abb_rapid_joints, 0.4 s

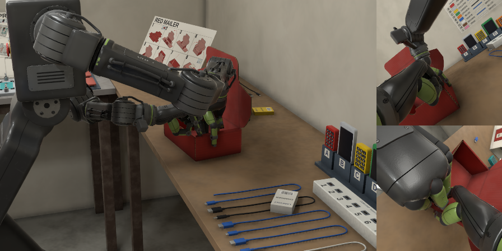R joints 65 17 -81 81 73 -78 -37, 458 -38 846, 6 -43 -90, -13 89 -43, 7, tips 17 36 122, 24 57 123, 10 59 123, -10 43 56, -22 42 51. L joints 13 9 -69 109 -59 -74 72, 414 -45 888, 68 -3 -74, -74 2 -68, 0, tips 21 -44 80, 18 -45 124, 6 -44 75, -10 -40 66, -22 -39 59. Torso joints 457. Base. Camera -49 -1481 1471, 27 90 -35, 96 -29 -1
T_ROB_R: MoveAbsJ [65.0,17.4,-80.7,80.8,73.2,-78.4,-37.0], vmax, fine, tool0;
T_ROB_R: g_MoveTo 6.9;
T_ROB_R: Set_thumb [17.2,36.0,122.4];
T_ROB_R: Set_index [23.8,56.8,123.5];
T_ROB_R: Set_middle [9.5,59.0,123.2];
T_ROB_R: Set_ring [-9.7,43.4,55.8];
T_ROB_R: Set_little [-21.6,42.1,50.9];
T_ROB_L: MoveAbsJ [12.7,9.4,-69.5,108.9,-59.0,-74.3,72.3], vmax, fine, tool0;
T_ROB_L: g_MoveTo 0.0;
T_ROB_L: Set_thumb [20.8,-44.1,80.4];
T_ROB_L: Set_index [17.6,-45.3,123.7];
T_ROB_L: Set_middle [6.1,-43.6,74.5];
T_ROB_L: Set_ring [-10.2,-40.4,66.3];
T_ROB_L: Set_little [-21.9,-38.5,59.3];
Set_torso [457.1];
Set_base [0.0,0.0,0.0];

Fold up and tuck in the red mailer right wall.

T_ROB_R: MoveAbsJ [64.9,16.8,-81.8,79.7,72.4,-79.2,-37.0], vmax, fine, tool0;
T_ROB_R: g_MoveTo 0.5;
T_ROB_R: Set_thumb [20.0,72.2,103.3];
T_ROB_R: Set_index [20.8,41.8,117.2];
T_ROB_R: Set_middle [5.3,43.0,115.2];
T_ROB_R: Set_ring [-9.8,43.6,55.5];
T_ROB_R: Set_little [-21.3,42.1,51.0];
T_ROB_L: MoveAbsJ [12.7,9.5,-69.3,108.4,-58.8,-74.1,72.5], vmax, fine, tool0;
T_ROB_L: Set_thumb [20.8,-44.5,80.4];
T_ROB_L: Set_index [16.6,-51.3,125.7];
T_ROB_L: Set_middle [5.9,-43.1,74.2];
T_ROB_L: Set_ring [-10.2,-40.5,66.2];
T_ROB_L: Set_little [-21.8,-38.5,59.2];
